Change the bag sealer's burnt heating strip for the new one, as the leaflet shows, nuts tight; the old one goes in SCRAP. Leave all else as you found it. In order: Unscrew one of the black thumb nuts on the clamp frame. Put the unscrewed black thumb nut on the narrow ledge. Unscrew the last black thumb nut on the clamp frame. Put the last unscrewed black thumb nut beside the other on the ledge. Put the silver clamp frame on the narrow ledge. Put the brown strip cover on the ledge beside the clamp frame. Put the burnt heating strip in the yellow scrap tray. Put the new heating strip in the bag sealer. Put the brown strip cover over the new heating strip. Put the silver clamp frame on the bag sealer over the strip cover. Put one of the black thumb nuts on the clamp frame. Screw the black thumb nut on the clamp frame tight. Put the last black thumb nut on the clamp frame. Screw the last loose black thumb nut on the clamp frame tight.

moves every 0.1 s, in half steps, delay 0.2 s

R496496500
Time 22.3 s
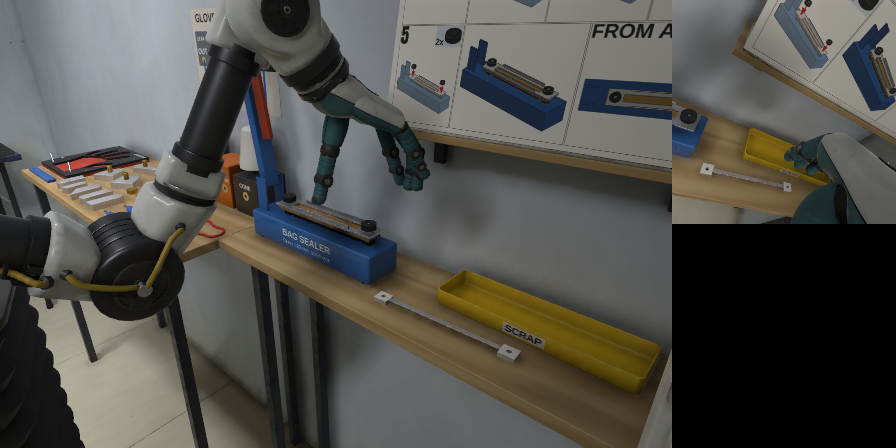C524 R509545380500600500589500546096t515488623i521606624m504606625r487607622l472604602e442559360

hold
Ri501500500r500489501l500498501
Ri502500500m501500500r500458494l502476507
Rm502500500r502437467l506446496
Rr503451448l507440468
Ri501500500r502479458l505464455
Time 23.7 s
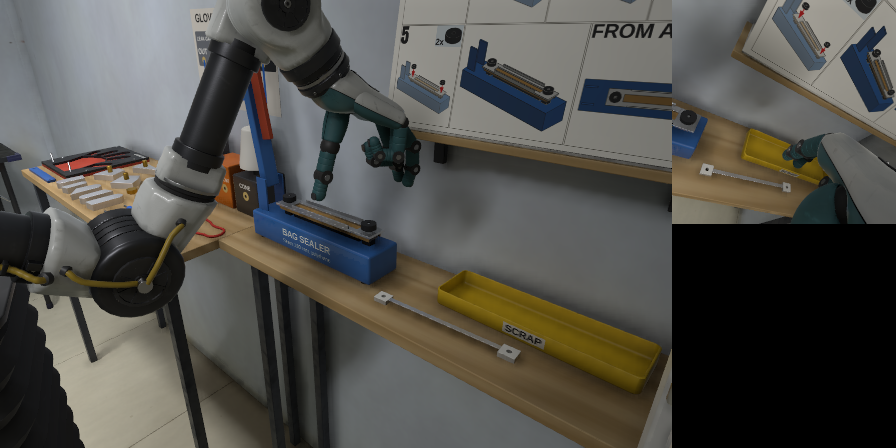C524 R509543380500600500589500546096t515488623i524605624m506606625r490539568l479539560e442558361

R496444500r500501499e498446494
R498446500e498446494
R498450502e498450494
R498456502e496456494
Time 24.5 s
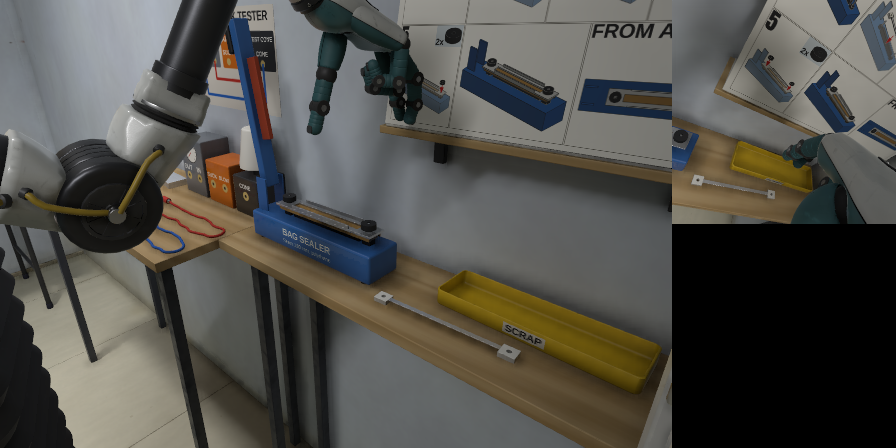C524 R509524380500600500589500546096t515488623i524605624m506606625r490540567l479539560e441538359

R498458502e496458494
R496460502e496458494
R496456502e498456494
R498454500e498456496
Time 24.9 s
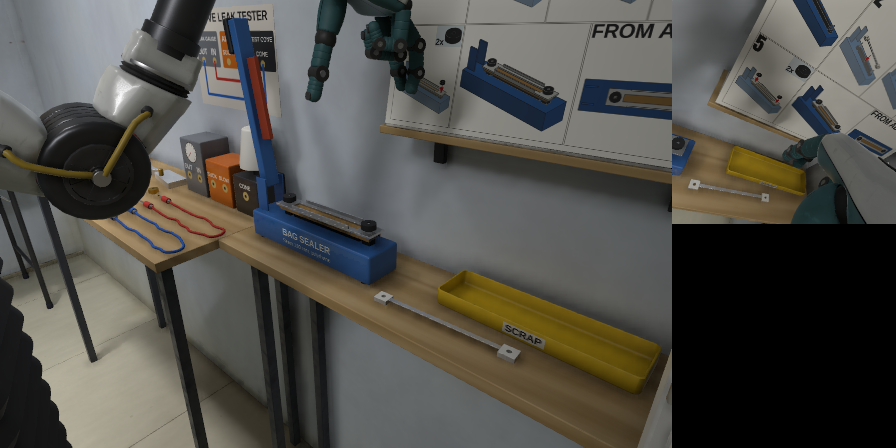C524 R509514380500600500589500546096t515488623i524605624m506606625r490540567l479539560e440526358

R498458500e498458496
R498458502e498458496
R496458502e498458496
R496460502e498460496
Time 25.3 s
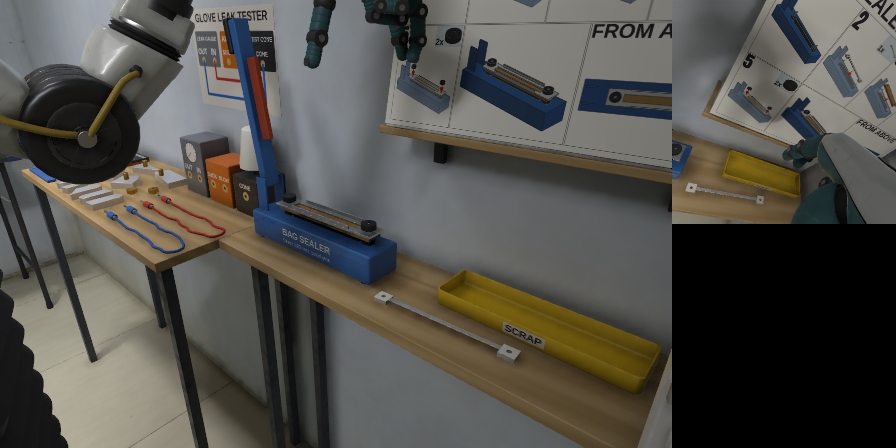C524 R509505380500600500589500546096t515488623i524605624m506606625r490540567l479539560e439517357

R496466500e496464494
R498478500e498476496
R498490500
hold
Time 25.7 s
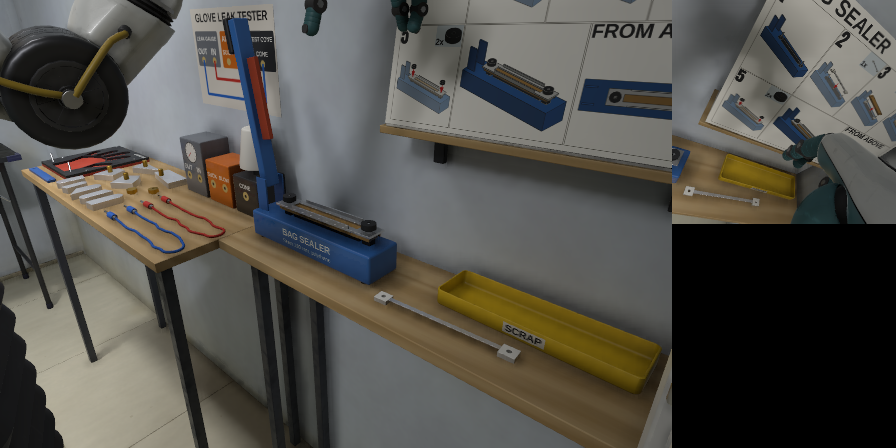C524 R509499380500600500589500546096t515488623i524605624m506606625r490540567l479539560e439510357

R496496502
R496492502500500500500
hold
R498502494500504500500t500506501i500491501m500493500
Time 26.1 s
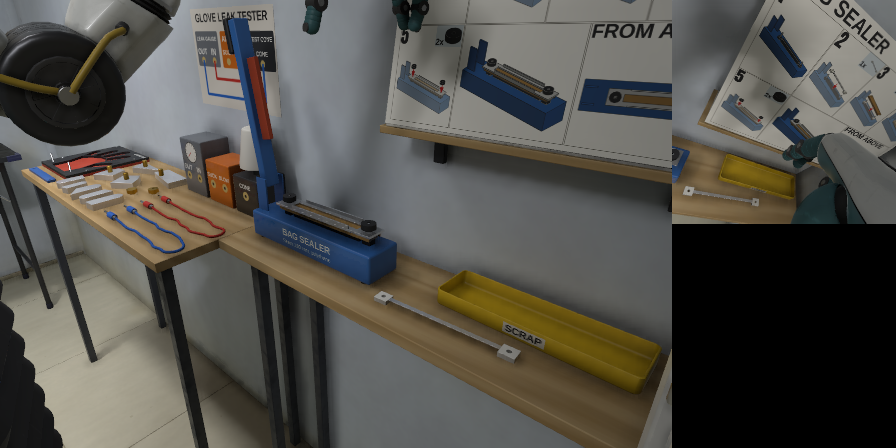C524 R509499380500600500589500546096t515488623i524605624m506606625r490540567l479539560e438510357

R507532472502522498500t500512501i500485501m500488500
R516562449502538498500t500513501i500487500m500488500
R518574435502544496500t500513500i500489500m500488500
R518574431502544494500t500513500i500488500m500488500
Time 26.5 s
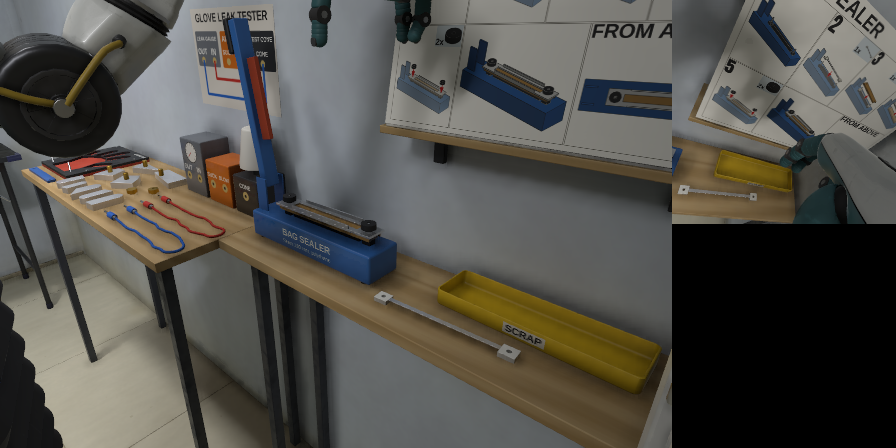C524 R511506375501600501594499533079t515499624i524591625m506595625r490540567l479539560e436515354

R514574430502542492500t500513500i500488500m500488500
R510568430500540490500t500512500i500490500m500488500
R506564428498538488500t500503500i500495500m501495500
R502560426498536486500t500502500i500497500m501495500
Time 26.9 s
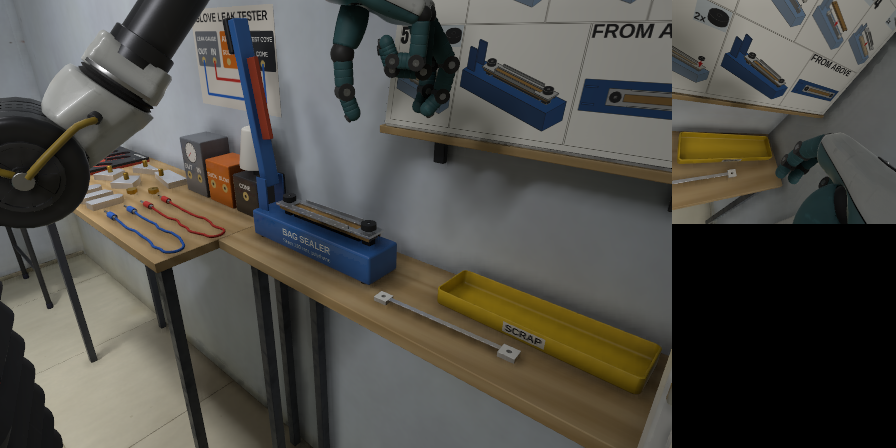C524 R515520362505600502600495506052t515513624i524578625m506582625r490540567l479539560e432525346

R498556426498534486500t500503500m500497500
R496552426495532484500t500499500m500499500
R492546428495528482500t501513498i499493499m500494498r500500498l500501499
R488540432495524480500t500502500i500499500m500499500r500500499l500501500
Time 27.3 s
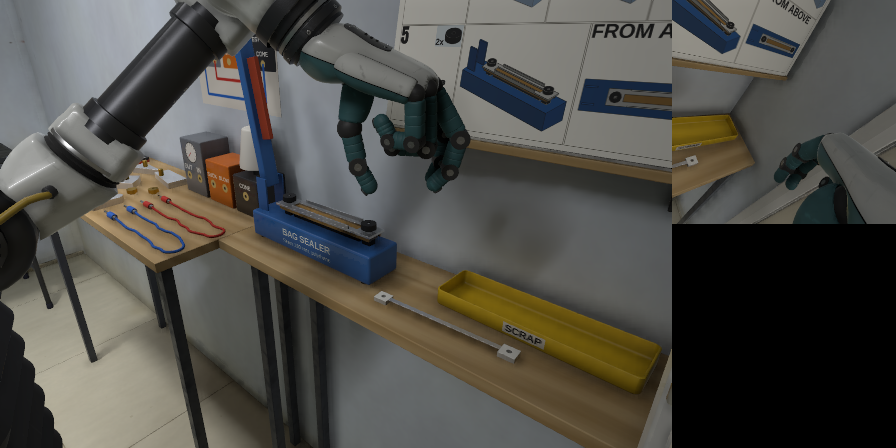C524 R516533346515599498597485481042t515517624i524574625m506575625r490540567l479539560e425535336

R486534434495522480500t501513498i500495499m500494499r500500498l500500499
R482532435493520480500t499496501i501504501m500502501r500500501l500500501
R480526439493518478500r500500501
R478524443493514478500
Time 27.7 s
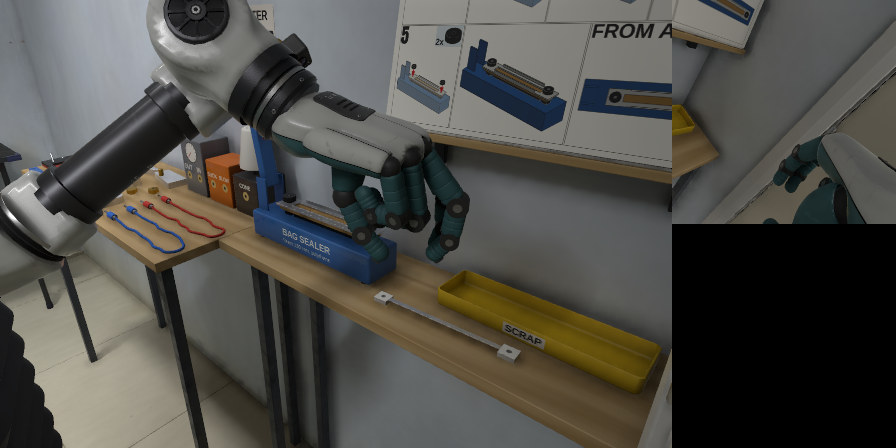C524 R514542331527596491589472465029t516526623i523570625m506571625r490540565l479539559e415543324

R478520447495510478500t500497500i500501500
R476516451495508478500
R473512457495504478500
R471510463493500478500
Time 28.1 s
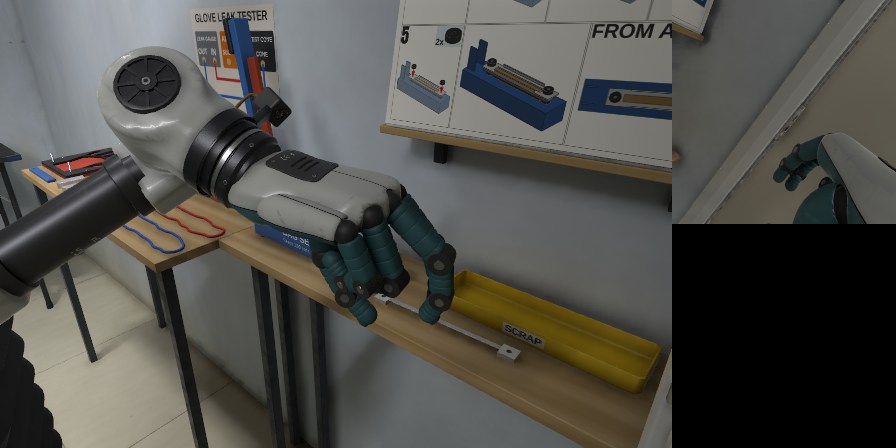C524 R510547317542589484579455458040t515519624i524574626m507574625r490540566l479539560e402548309

R471508469495498480500
R469508473495496482500
R467506479497492482500
R465506485497490482500
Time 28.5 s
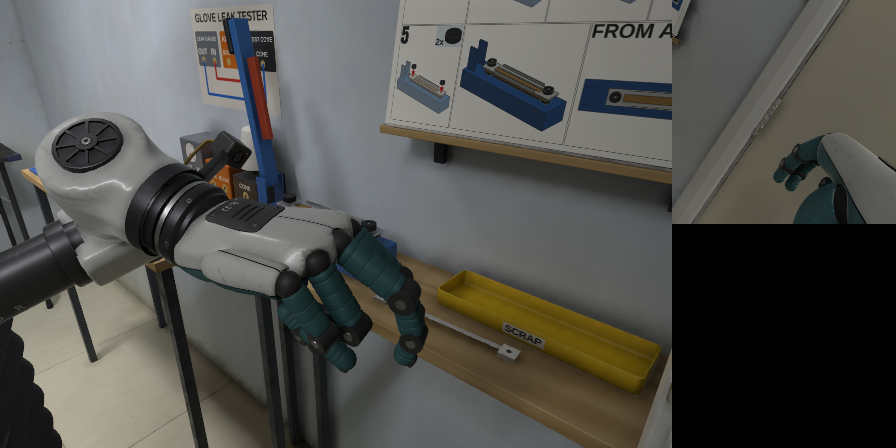C524 R506549311553582481573444460040t515519624i524574626m507574625r490540566l479539560e394549299

R464506491497486484500
R462506497500484486500
R460508503500482490500
R458510507500480492500
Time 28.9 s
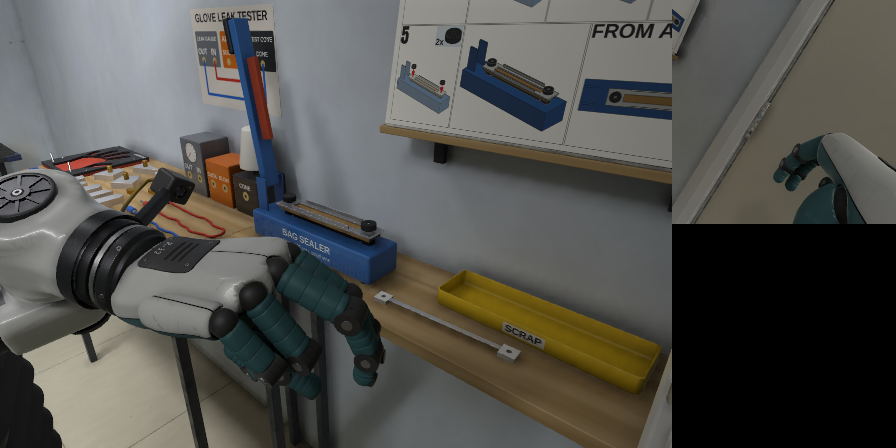C524 R499551307564575485568435467040t515519624i524574626m507574625r490540566l479539560e383547287

R456510511502478494500
R456512511502480496500
R472506509502488498500
hold
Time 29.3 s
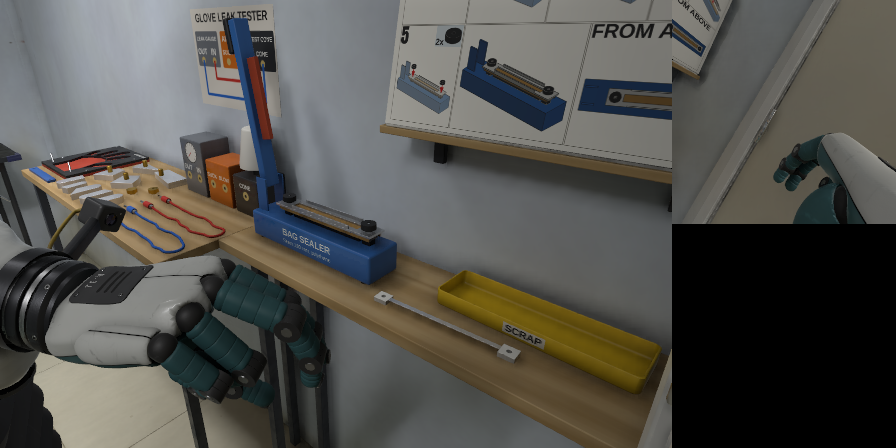C524 R490553309570571495569431477040t515519624i524574626m507574625r490540566l479539560e373542276

R502498504
hold
hold
hold
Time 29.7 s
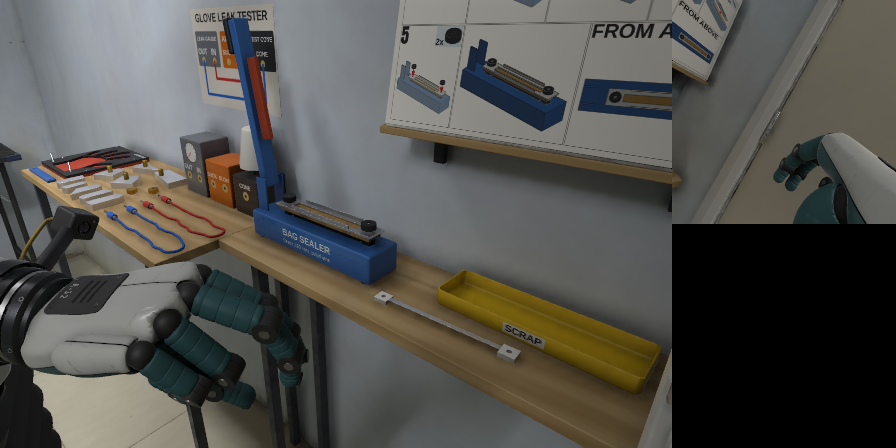C524 R488554310571571498569431478040t515519624i524574626m507574625r490540566l479539560e370540272

R500496504
hold
hold
hold
B500499503
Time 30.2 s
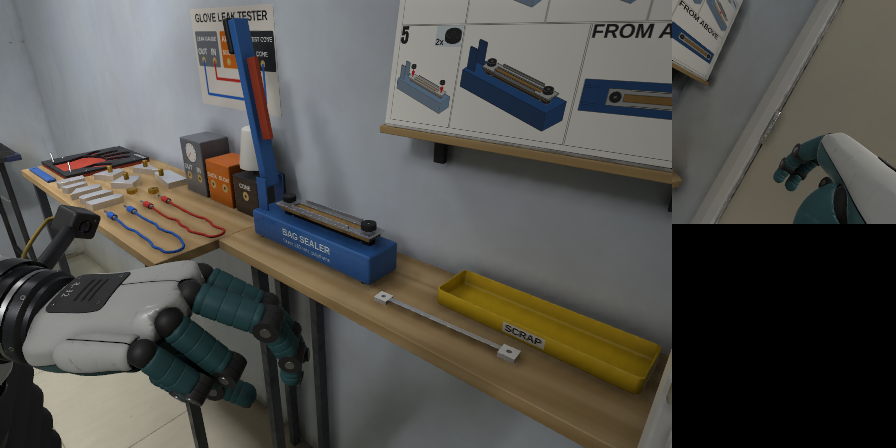C524 R488554310571571498569431478040t515519624i524574626m507574625r490540566l479539560e370540273

B499497510
B499494519
B498491529
B497488538
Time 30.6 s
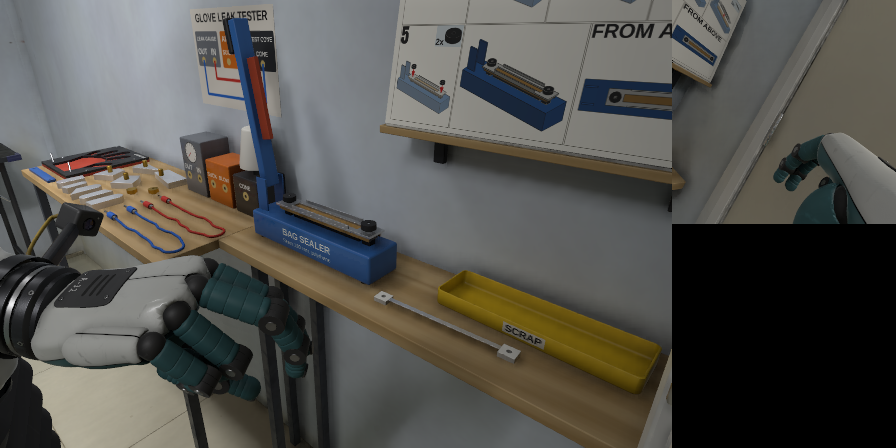C524 R489553312571571500569431480040t515519624i524574626m507574625r490540566l479539560e371540272

B497486547
B497484555
B496481562
B496479568
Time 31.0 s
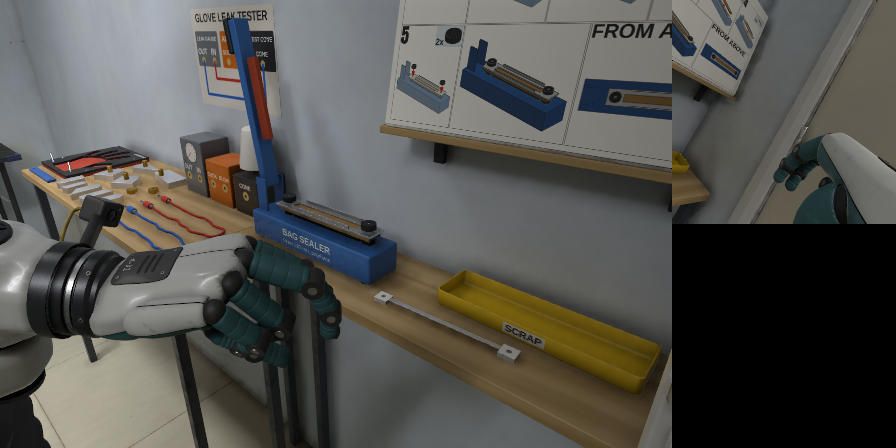C524 R494554322570571508571431488040t515519624i524574626m507574625r490540566l479539560e382540269

B496477573
B496477577
B496476580
B495475582
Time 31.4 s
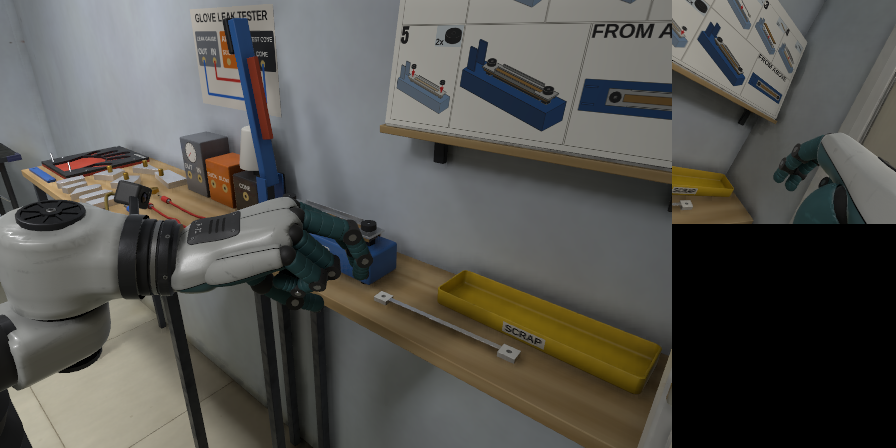C524 R500554342567571522572431503040t515519624i524574626m507574625r490540566l479539560e400540267

B495474583
B496475582
B496476579
B496477576
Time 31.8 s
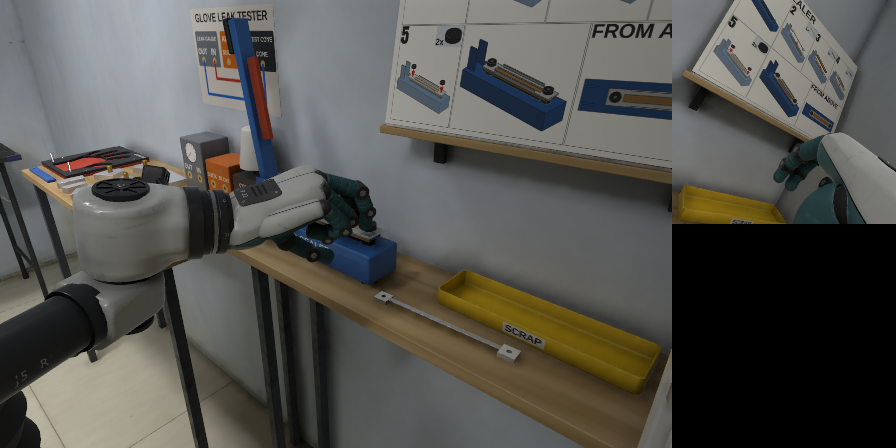C524 R502554366559571538569431521040t515519624i524574626m507574625r490540566l479539560e423540269

B496478571
B496480566
B496482560
B497484552
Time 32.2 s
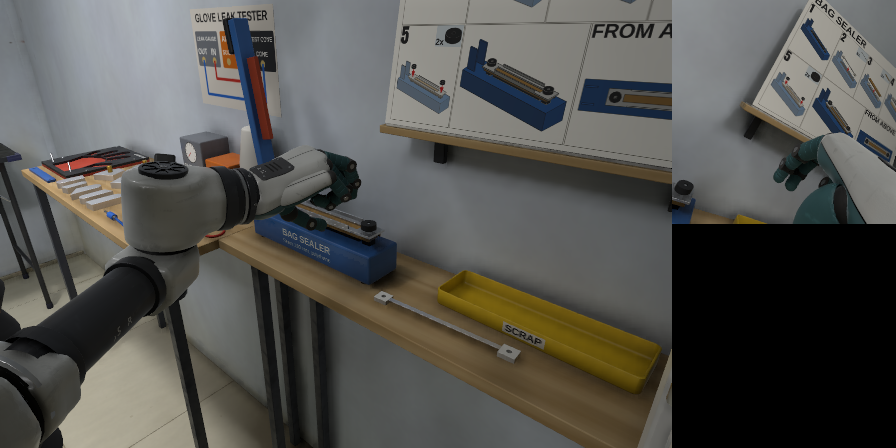C524 R498554388550571550563431536040t515519624i524574626m507574625r490540566l479539560e443540276

B497487544
B498490535
B498492525
B499495516
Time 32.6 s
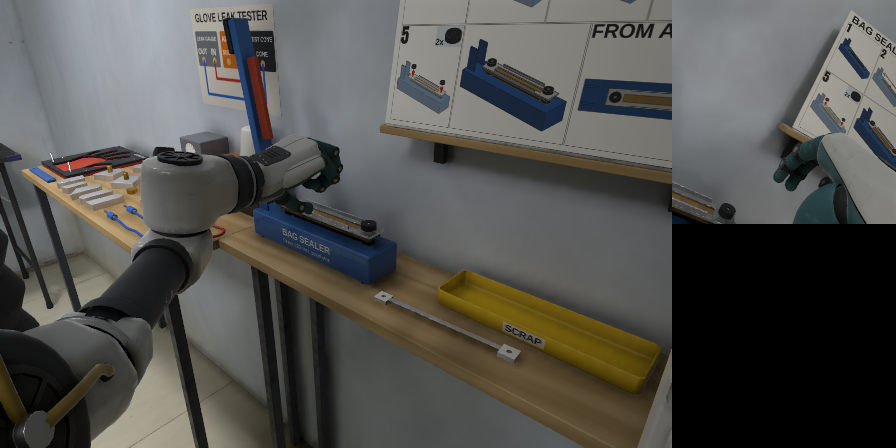C524 R493554403541571557557431545040t515519624i524574626m507574625r490540566l479539560e458540285

B499498507
hold
hold
hold
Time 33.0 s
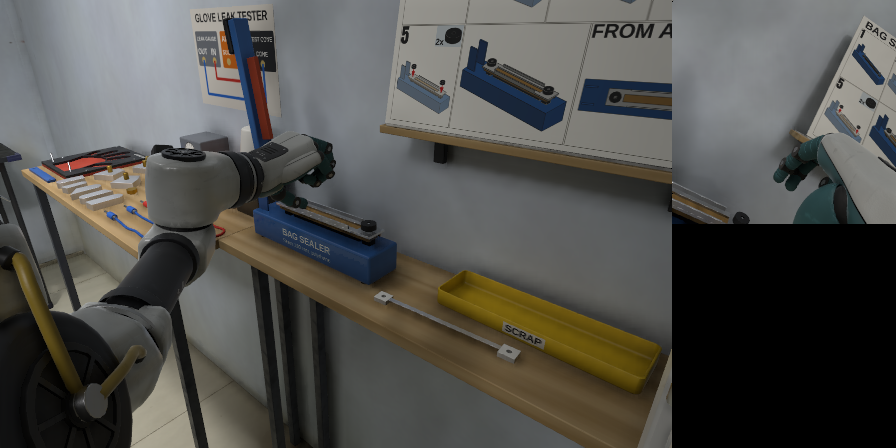C524 R491554406539571559555431547040t515519624i524574626m507574625r490540566l479539560e460540287

hold
R523504527502508496500t500501500i500498500m500499500
R548508550500516494500t501511498i499494499m500495499r500500499l500500499
R556514560486518504500t500502500i500498500m500499500
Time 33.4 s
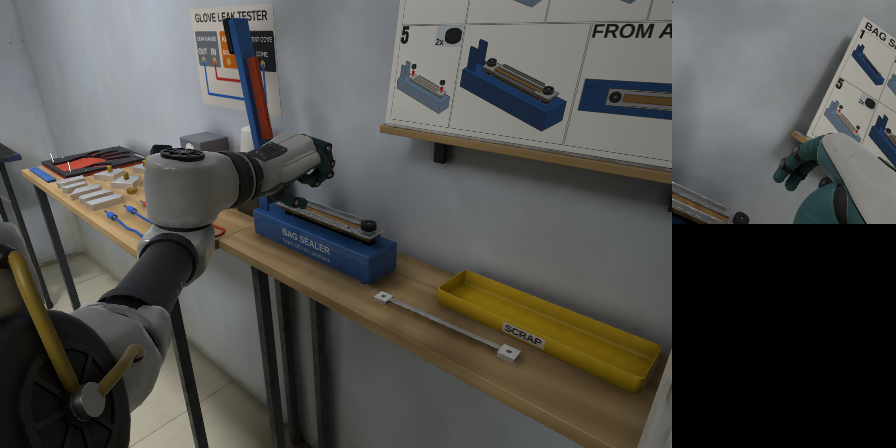C524 R492554406540571559555431546040t515519624i524574626m507574625r490540566l479539560e460540287

R554520558469514521500t501514497i499492498m500493498r500500498l500500498
R550526556457512533500t499497501i500501500m500500501r500500501l501500500
R550532554451510540500m500501501r500500501
R546536551451508544500
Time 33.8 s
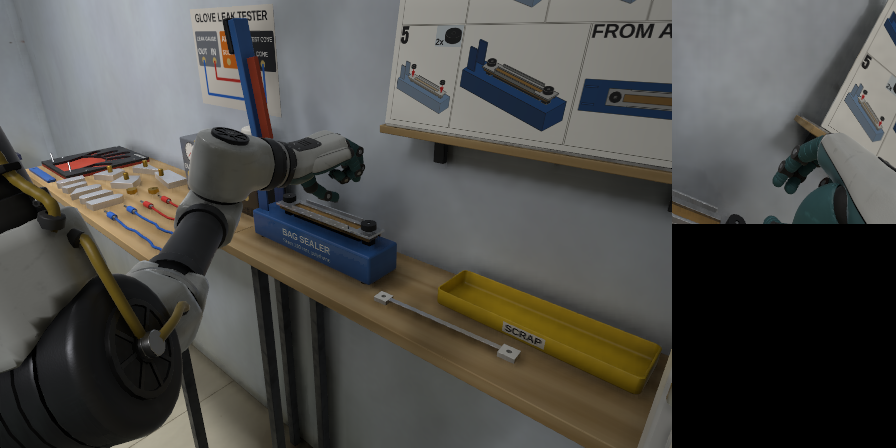C524 R505559419537584540568446550023t516529623i523567624m507568624r490540565l479539558e462545308

R541538545451506546500
R533538535459504541500
R525540525469502533500
R512530514483502521500
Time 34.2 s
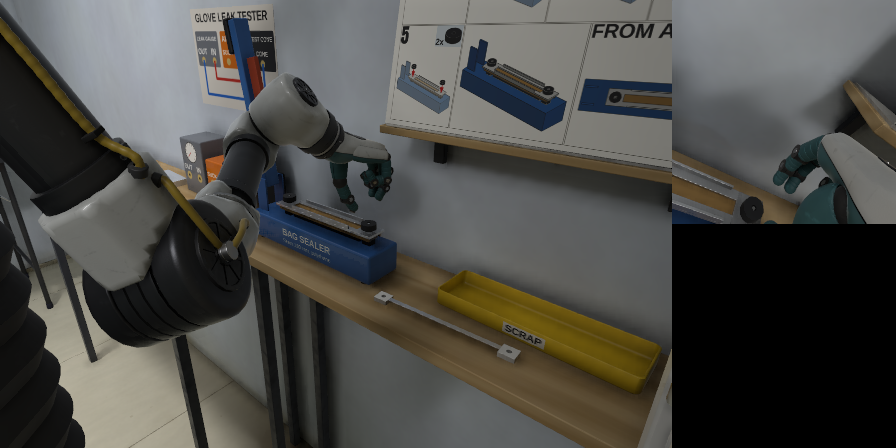C524 R513568426513599511580483557033t514523624i523571625m507571626r490540566l479539559e468543327

R502510504
R498498498
R498496496500500500500
hold
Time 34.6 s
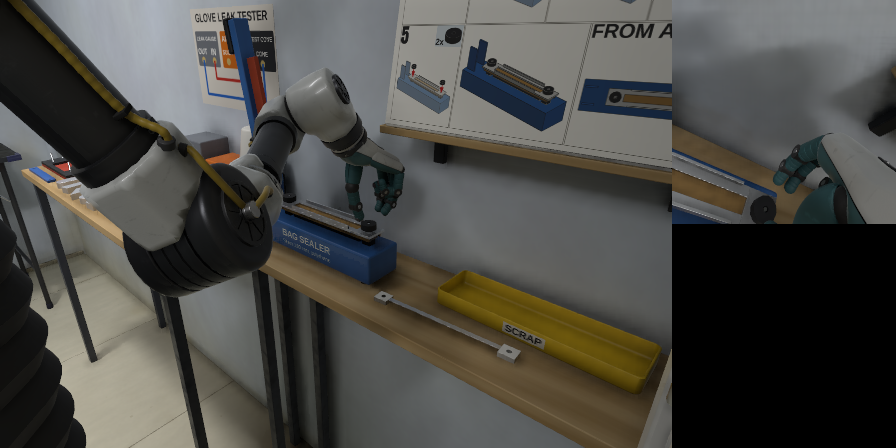C524 R515573429500600500582500558033t514523624i523571625m507571626r490540566l479539559e471539338

hold
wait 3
R496494498
hold
hold
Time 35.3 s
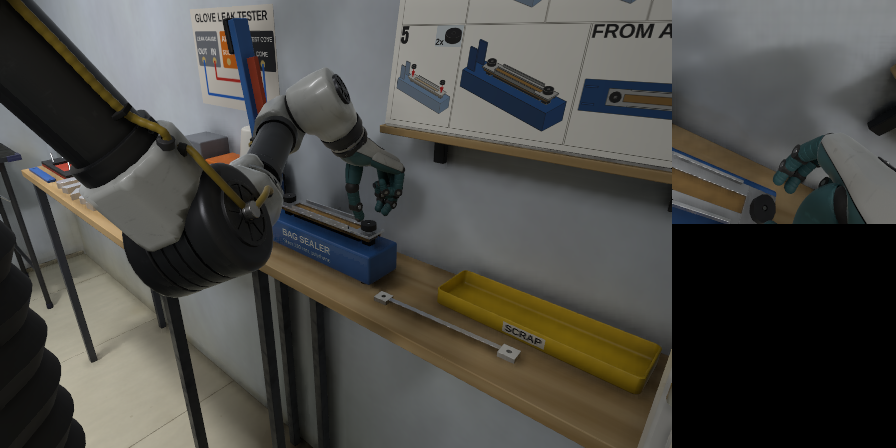C524 R515573428500600500582500558033t514523624i523571625m507571626r490540566l479539559e471539338

R498500498
R498510498
R498520498
R496526500
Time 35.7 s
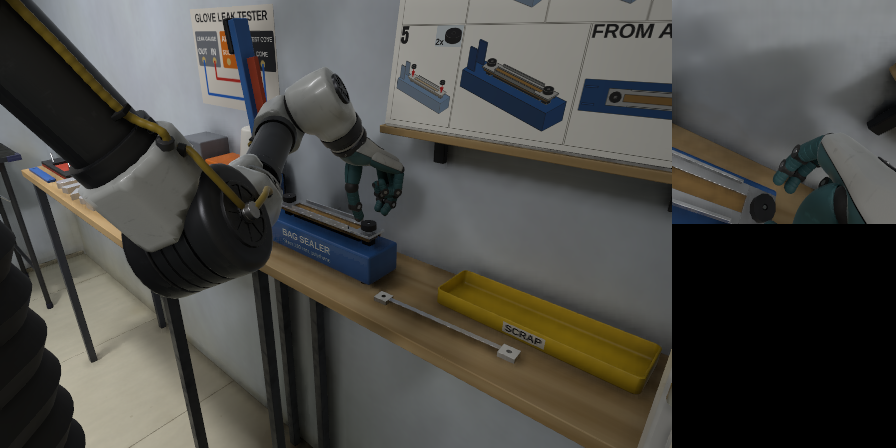C524 R515573428500600500582500558033t514523624i523571625m507571626r490540566l479539559e471539338

R496526500
R496516500
hold
hold
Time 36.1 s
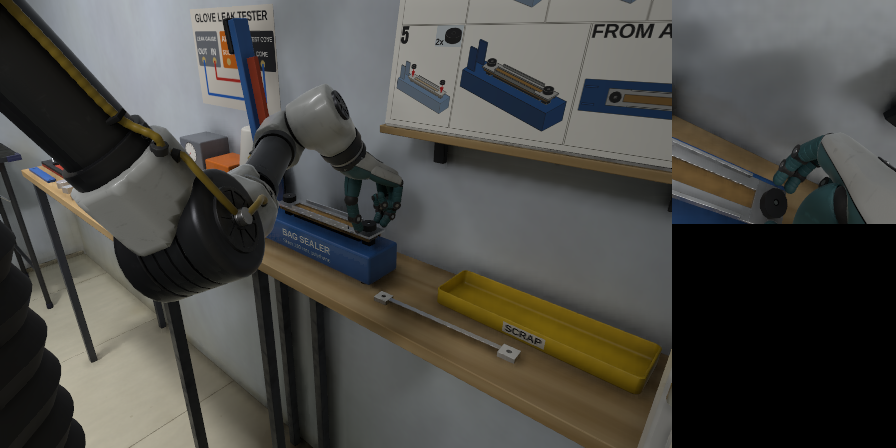C524 R514579428500600500582500558033t514523624i523571625m507571626r490540566l479539559e469540338

R483496523
R473496541
R501496532500500498500
R542496505
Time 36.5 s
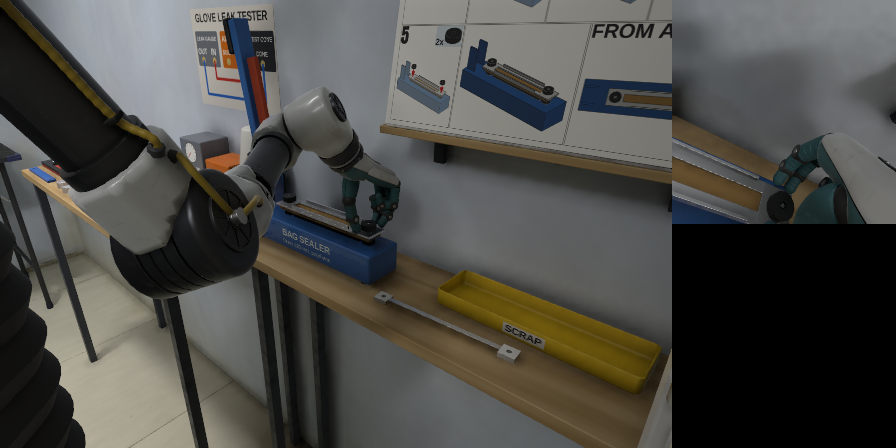C524 R512579431500600500582500558033t514523624i523571625m506571626r490540566l479539559e468540339

R553496466t501500500
R538496437
R506498428t490508499
R472496447t490513498
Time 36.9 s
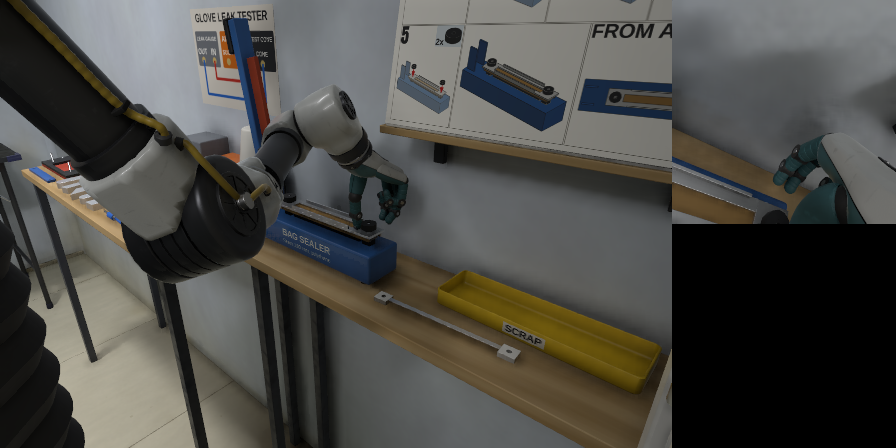C524 R518579431500600500582500557043t525513625i523571625m506571626r490540566l479539559e469538342

R442496492t498504499
R437496532t501500500
R460496559500498500500
R484498571i501490499
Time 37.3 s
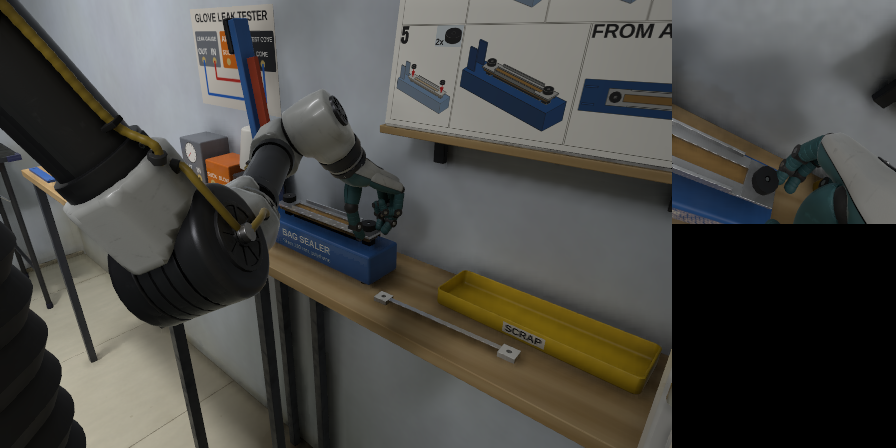C524 R513579423501600500582499557034t514524624i522576626m506571626r490540566l479539559e470541331

R520498547t500499500i501492499
R552496512i500499500m500497499
R559498470
R542498441
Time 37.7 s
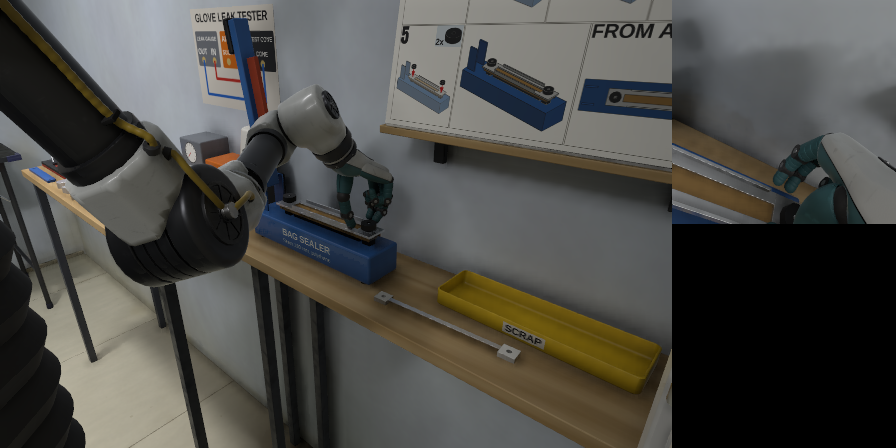C524 R513579434501600500581500558034t514522624i524570625m506572626r490540566l479539559e465540343

R512498430t492507499
R478496445t490513499
R444496486t498504500
R435496524t501500500
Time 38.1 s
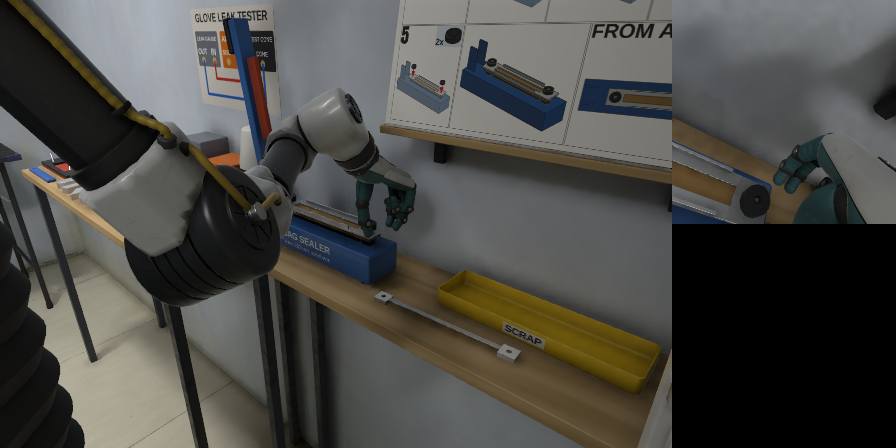C524 R518579423500600500581500558034t514522624i523571625m506571625r490540566l479539559e473539331

R456496555
R478498571t501499500i501491499
R514498556i501490499
R549496522i501498500
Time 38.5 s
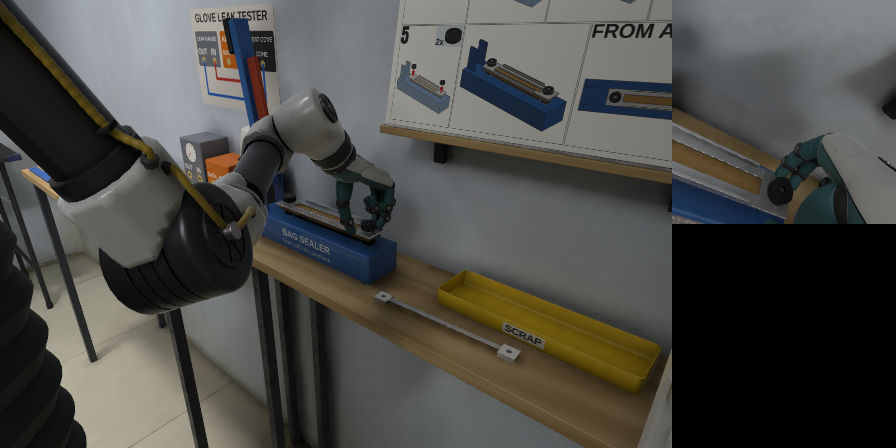C524 R511579429501600500582499557038t515523624i523575626m505576626r490540566l479539559e466542336

R559496476
R544498443i500501500
R514498430t492505500
R484498438t490512499
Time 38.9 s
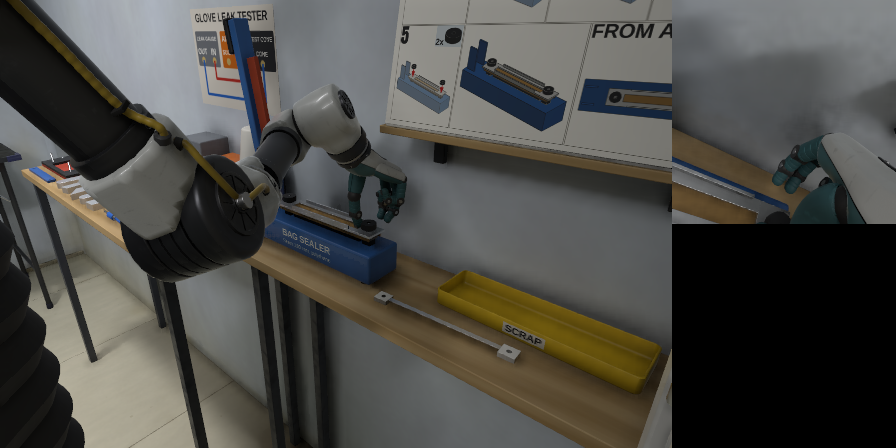C524 R517579432500600500581500558040t525515625i524570625m506571625r490540566l479539559e469538343

R449498478t497505499
R435496518
R450494554t500499500
R472496573
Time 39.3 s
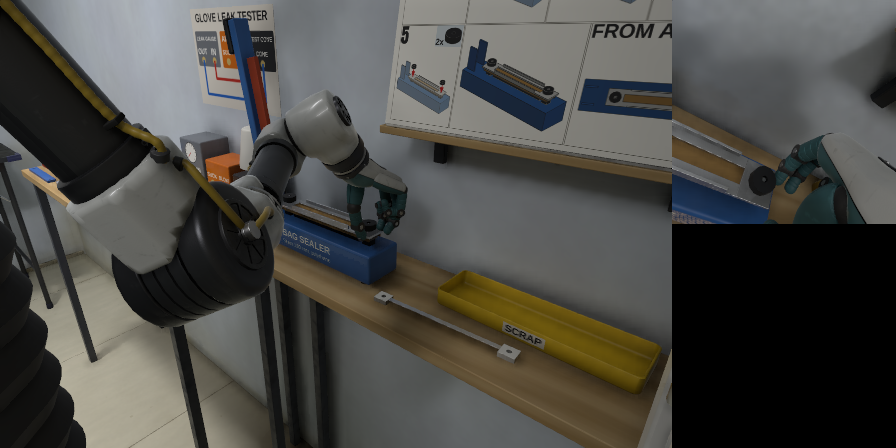C524 R514579422501600500582499558034t515523624i523573626m506571625r490540566l479539559e472540331

R510498560i500489499
R543498527i500497500
R559496482i499500500
R550496448i500501500
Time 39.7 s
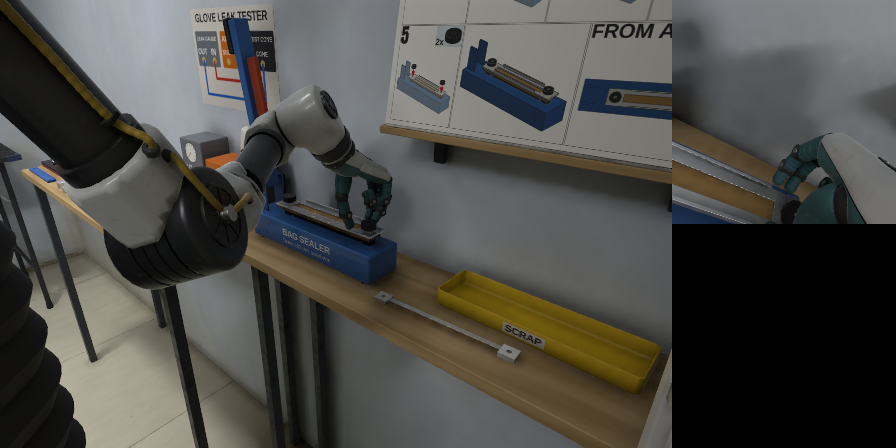C524 R512579434501600500582500558034t514522624i524570625m506571625r490540566l479539559e465541343

R520496429
R488498434t490511499
R453498472t495507499
R436496512t499502500
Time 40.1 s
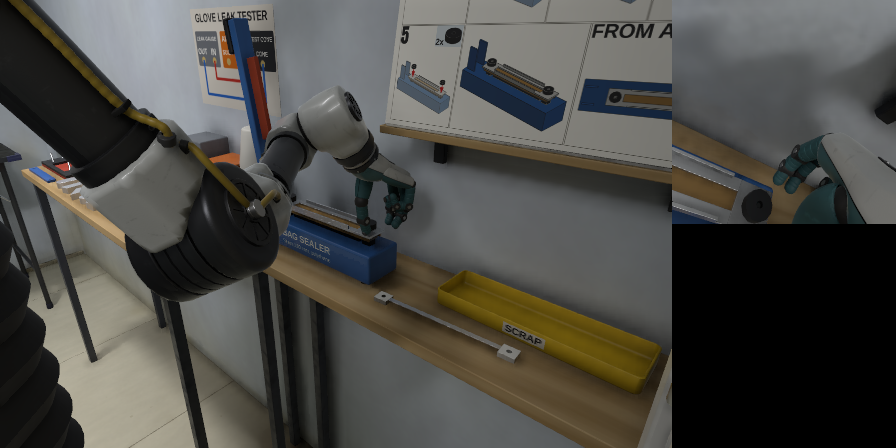C524 R518579423500600500581500558035t516521624i524571625m506571625r490540566l479539559e473539332

R448496550
R468498571t501499500
R504498562i500489499m501499500
R537498533m501495499
